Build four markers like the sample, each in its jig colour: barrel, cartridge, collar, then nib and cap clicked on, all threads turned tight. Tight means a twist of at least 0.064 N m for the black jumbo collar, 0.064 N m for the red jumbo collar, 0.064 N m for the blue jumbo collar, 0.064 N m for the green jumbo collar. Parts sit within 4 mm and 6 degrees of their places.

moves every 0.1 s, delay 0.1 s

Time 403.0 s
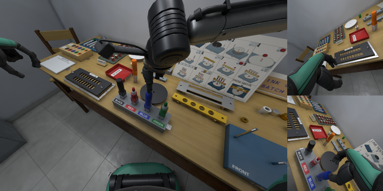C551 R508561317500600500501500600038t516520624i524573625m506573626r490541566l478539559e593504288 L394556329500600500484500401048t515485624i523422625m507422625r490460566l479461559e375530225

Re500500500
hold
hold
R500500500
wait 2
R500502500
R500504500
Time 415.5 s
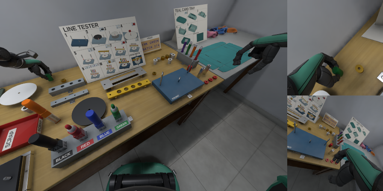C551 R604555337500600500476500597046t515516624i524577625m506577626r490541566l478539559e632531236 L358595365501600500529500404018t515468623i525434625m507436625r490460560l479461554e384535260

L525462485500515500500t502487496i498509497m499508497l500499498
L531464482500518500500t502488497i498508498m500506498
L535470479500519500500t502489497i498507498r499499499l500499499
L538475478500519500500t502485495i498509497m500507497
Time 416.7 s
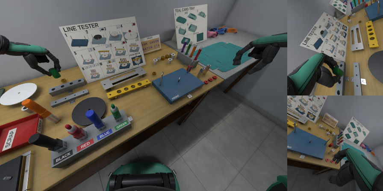C551 R604555337500600500476500597046t515516624i524577625m506577626r490541566l478539559e632531236 L402567340500600500457500410018t516469624i523435625m506438625r490457556l478458551e376530236

L546492474499519500500t501487497i499508498m500506498
L546492473499520499500t501491497i499506498m500504498
L545492473499520499500t501493498i499505499m500503499
L545492474499519499500t501494498i499504499m500502499l500500501e500496505
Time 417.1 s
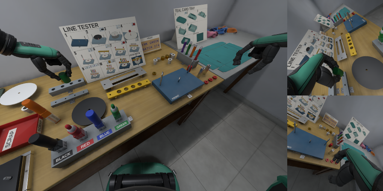C551 R604555337500600500476500597046t515516624i524577625m506577626r490541566l478539559e632531236 L424563327499600500430500428019t515470624i524435626m506438625r490457556l478458551e375530235

L546491474500519499500t501492498r500501501e501495508
L546491474500519499500t501489497i499506498m500504498e501495512
L545493474499519500500t501487496i499507498m500505498e503496516
L545492475499519500500t501485496i499508498m500506498r500499499
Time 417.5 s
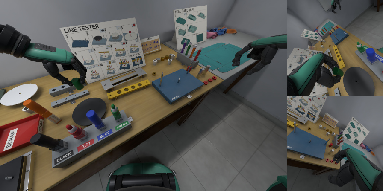C551 R604556337500600500476500597046t515516624i524577625m506577626r490541566l478539559e632531236 L444560316500600501413500451020t516471624i524435626m506437625r490457557l478458551e376529238

L545492474500519499500t501483495i498509497
L544492474500519499500t502482495m500507497
L542494476500518499500t502484495
L537497479500516500500
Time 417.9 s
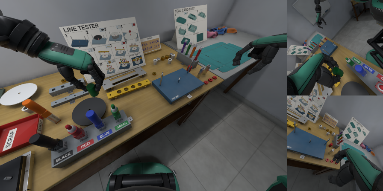C551 R604555337500600500476500597046t515516624i524577625m506577626r490541566l478539559e632531236 L464556305500600500402500478019t515470624i523435625m506438625r490457556l478458551e379527248

L526501484499511500500
L515504491499506499500e505498510
L508504495500503499500e503496504
L504502497e501497501
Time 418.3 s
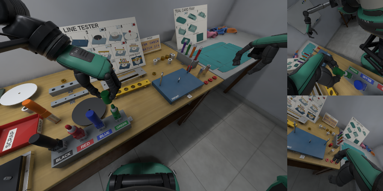C551 R604555337500600500476500597046t515516624i524577625m506577626r490541566l478539559e632531236 L475556298500600500400500495019t516470624i523435625m506438625r490457556l478458551e382525256

L501501499500501500500e501499501
L500500500e500502501
hold
hold
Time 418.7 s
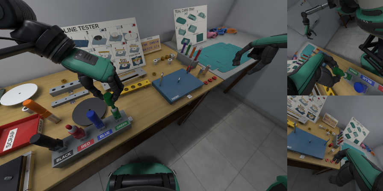C551 R604556337500600500476500597046t515516624i524577625m506577626r490541566l478539559e632531236 L477557298500600500400500497019t516470624i523435625m506438625r490457556l478458551e382525257

L500500500
hold
Lt501483495i499510497l500500499
hold
hold
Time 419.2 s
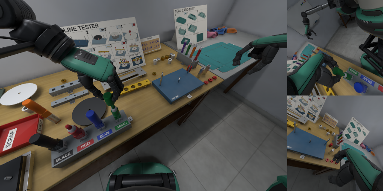C551 R604555337500600500476500597046t515516624i524577625m506577626r490541566l478539559e632531236 L477557298500600500400500497019t516470624i523435625m506438625r490457556l478458551e382525257

L499504501499500498500
L499507502497500497500
L499509502t501485495l501500500
L500509501499500499500
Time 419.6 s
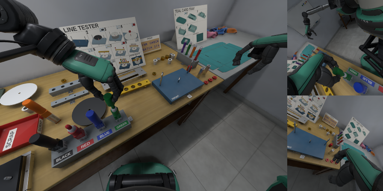C551 R604555337500600500476500597046t515516624i524577625m506577626r490541566l478539559e632531236 L477559298502600498400502497019t515470624i524435625m506438625r490457556l478458551e382526256

L500510500
L500510500
L500510500t501483495
L500510500
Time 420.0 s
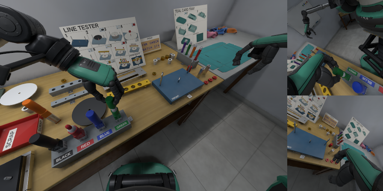C551 R604555337500600500476500597046t515516624i524577625m506577626r490541566l478539559e632531236 L477563298503600497400503497019t515470624i524435625m506438625r490457556l478458551e382528256

L500509500
L500508500
L500507500t502483495
L500505500
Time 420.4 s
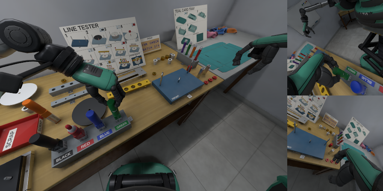C551 R604555337500600500476500597046t515516624i524577625m506577626r490541566l478539559e632531236 L477567298503600497400503497019t515470624i524435625m506438625r490457556l478458551e381529256

L500503500
hold
L500501499
hold
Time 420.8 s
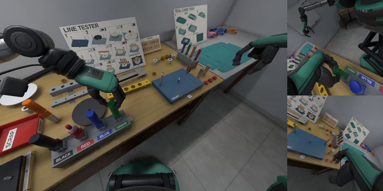C551 R604555337500600500476500597046t515516624i524577625m506577626r490541566l478539559e632531236 L477569298503600497400503497019t515470624i524435625m506438625r490457556l478458551e381530256

L500500500
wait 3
Lt501491498i499505499m500504499
Lt499500500i500501500m500501500
Lt500501500i500499500m500499500
Lt500501500i500498500m500498500
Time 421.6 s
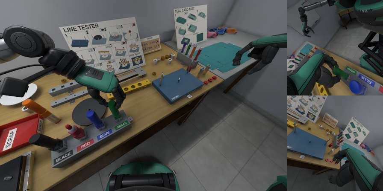C551 R604555337500600500476500597046t515516624i524577625m506577626r490541566l478539559e632531236 L477569298503600497400503497020t515471624i524435625m506438625r490457556l478458551e381530256

Lt500501500i500497500m500497500
Lt500502500i500497500m500497500
Lt500508500i500493500m500491500r500502503l500501503
Lt500507500i500495500r500501503
Lr500502507l501502506
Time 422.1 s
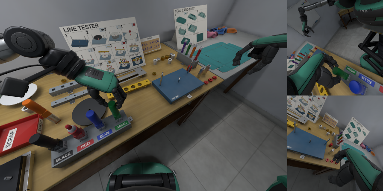C551 R604555337500600500476500597046t515516624i524577625m506577626r490541566l478539559e632531236 L477569298503600497400503497026t515473624i524431625m506434625r490457556l478458551e381530255

Lr500501504l500501503
hold
Lr500500502l500500502
L500495500l500500503
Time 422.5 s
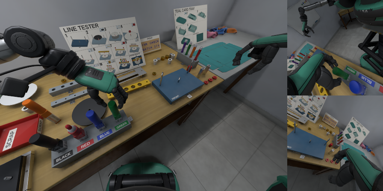C551 R604555337500600500476500597046t515516624i524577625m506577626r490541566l478539559e632531236 L477569298503600497400503497038t515479624i524427625m506427625r490459562l478460556e381530256

L501487499501500501500r500500502l501500502
L505482499502500502500r500500502l501500502
L511482498502500502500
L514488498501500502500
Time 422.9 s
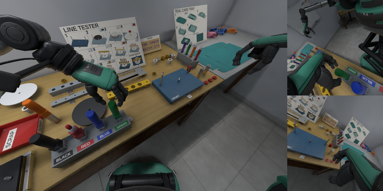C551 R604555337500600500476500597046t515516624i524577625m506577626r490541566l478539559e632531236 L477566298502600498400502497038t515480624i524427625m506427625r490459564l478460558e382528257

L515495499501500501500r500501501e507492512
L512500500
L508500500
L504500499
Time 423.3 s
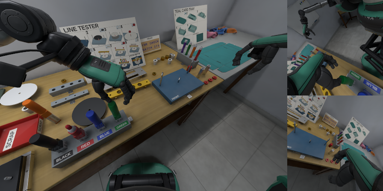C551 R604555337500600500476500597046t515516624i524577625m506577626r490541566l478539559e632531236 L483562298500600500400500497038t515480624i524427625m506427625r490459566l479461559e385525262

hold
hold
hold
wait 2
L500502500
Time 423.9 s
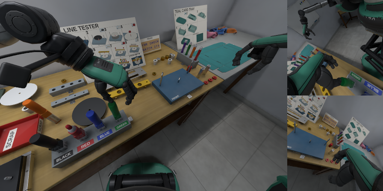C551 R604556337500600500476500597046t515516624i524577625m506577626r490541566l478539559e632531236 L484562298500600500400500497038t515480624i524427625m506427625r490460566l479461559e385525263

L500504500
L499506500
L499508500
L500509500
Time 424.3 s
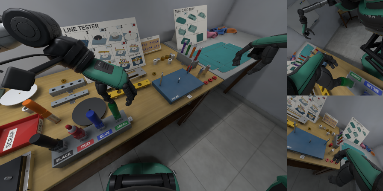C551 R604556337500600500476500597046t515516624i524577625m506577626r490541566l478539559e632531236 L484563298500600500400500497038t515479624i524427625m506427625r490460566l479461559e385526263

L500512499
L500513500t500502501
L499514501
hold
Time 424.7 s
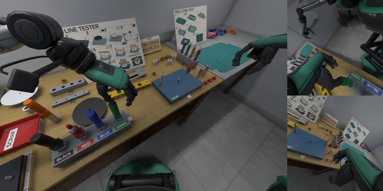C551 R604556337500600500476500597046t515516624i524577625m506577626r490541566l478539559e632531237 L484564298499600501400499497037t515479623i524427625m506427625r490460566l479461559e385526264

L499514500t500503502
hold
hold
hold
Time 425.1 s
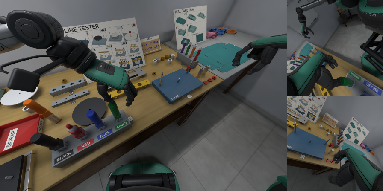C551 R604556337500600500476500597046t515516624i524577625m506577626r490541566l478539559e632531237 L484564298498600501400498497038t515480624i524427625m506427625r490460566l479461559e386526264

hold
R497503509t500504500i500496500m500496499 L499505500t500507501i500495500m500495500
R494508518500501500500t501510499i500495499m500494498l501500499 L497495501499499497500
R490513528500502500500t500501500i500499500m500498500l501500500 L488485505500495497500t501507500
R488516534500503500500t501506500i500497500m500497500 L477479508500490498500t500502500
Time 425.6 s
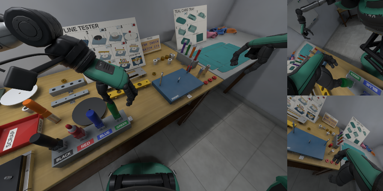C551 R603557340500600500477500597040t515519624i524574625m506574625r490541566l479539559e631530239 L484563298498600500400498496047t515485625i524423625m506423625r490460566l479461559e386526263

R486520539500503500500t501519496i499490499m500491498r500500498l500500498 L468485510500486499500t500498499
R485522543501503500500t500504500i500498500m500498500r500499500l500499500 L462494513500483499500
R484523545501504499500t499494501i500502501m500503501r500500501l500500501 L459498515500482500500
R484523546501504499500t499487502 L458499515500482500500t500499500
